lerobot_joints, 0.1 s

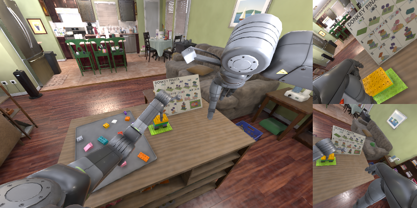R joints 114 18 -83 102 -101 96 -97, 440 3 426, -1 0 -100, 100 0 -1, 96, tips 15 -12 123, 21 106 124, 4 106 125, -13 107 122, -28 104 102. L joints 47 13 -20 73 -6 -93 53, 620 283 140, -1 1 -100, -71 -70 0, 72, tips 15 12 123, 15 -105 124, 6 -44 75, -10 -40 66, -22 -39 60. Torso joints 373. Base. Camera 76 35 661, 73 35 -59, 43 -90 0
{"right_j1.pos": 114.3, "right_j2.pos": 18.0, "right_j3.pos": -82.8, "right_j4.pos": 101.8, "right_j5.pos": -101.2, "right_j6.pos": 95.6, "right_j7.pos": -97.5, "right_grip.pos": 100, "right_thumb_x.pos": 14.9, "right_thumb_y.pos": -12.0, "right_thumb_z.pos": 123.1, "right_index_x.pos": 21.1, "right_index_y.pos": 105.6, "right_index_z.pos": 124.2, "right_middle_x.pos": 3.9, "right_middle_y.pos": 106.3, "right_middle_z.pos": 125.3, "right_ring_x.pos": -12.5, "right_ring_y.pos": 106.7, "right_ring_z.pos": 121.6, "right_little_x.pos": -28.1, "right_little_y.pos": 104.4, "right_little_z.pos": 102.2, "left_j1.pos": 47.2, "left_j2.pos": 13.4, "left_j3.pos": -20.4, "left_j4.pos": 72.9, "left_j5.pos": -5.7, "left_j6.pos": -93.4, "left_j7.pos": 52.8, "left_grip.pos": 75, "left_thumb_x.pos": 14.9, "left_thumb_y.pos": 12.4, "left_thumb_z.pos": 122.8, "left_index_x.pos": 15.3, "left_index_y.pos": -105.4, "left_index_z.pos": 123.7, "left_middle_x.pos": 5.9, "left_middle_y.pos": -43.9, "left_middle_z.pos": 74.7, "left_ring_x.pos": -9.7, "left_ring_y.pos": -40.4, "left_ring_z.pos": 66.0, "left_little_x.pos": -21.6, "left_little_y.pos": -39.1, "left_little_z.pos": 59.9, "t1.pos": 373.3, "forward.pos": 0.0, "left.pos": 0.0, "turn_left.pos": 0.0}

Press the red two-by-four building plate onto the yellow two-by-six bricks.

{"right_j1.pos": 114.4, "right_j2.pos": 18.0, "right_j3.pos": -82.7, "right_j4.pos": 102.0, "right_j5.pos": -101.2, "right_j6.pos": 95.7, "right_j7.pos": -97.3, "right_grip.pos": 100, "right_thumb_x.pos": 14.9, "right_thumb_y.pos": -12.0, "right_thumb_z.pos": 123.1, "right_index_x.pos": 21.1, "right_index_y.pos": 105.6, "right_index_z.pos": 124.3, "right_middle_x.pos": 3.9, "right_middle_y.pos": 106.3, "right_middle_z.pos": 125.3, "right_ring_x.pos": -12.6, "right_ring_y.pos": 106.7, "right_ring_z.pos": 121.6, "right_little_x.pos": -28.2, "right_little_y.pos": 104.3, "right_little_z.pos": 102.2, "left_j1.pos": 47.0, "left_j2.pos": 13.5, "left_j3.pos": -20.4, "left_j4.pos": 73.2, "left_j5.pos": -5.7, "left_j6.pos": -93.5, "left_j7.pos": 52.8, "left_grip.pos": 75, "left_thumb_x.pos": 15.0, "left_thumb_y.pos": 11.9, "left_thumb_z.pos": 123.5, "left_index_x.pos": 15.3, "left_index_y.pos": -105.5, "left_index_z.pos": 123.6, "left_middle_x.pos": 6.0, "left_middle_y.pos": -43.5, "left_middle_z.pos": 75.1, "left_ring_x.pos": -9.7, "left_ring_y.pos": -40.4, "left_ring_z.pos": 66.1, "left_little_x.pos": -21.4, "left_little_y.pos": -39.1, "left_little_z.pos": 60.0, "t1.pos": 373.3, "forward.pos": 0.0, "left.pos": 0.0, "turn_left.pos": 0.0}
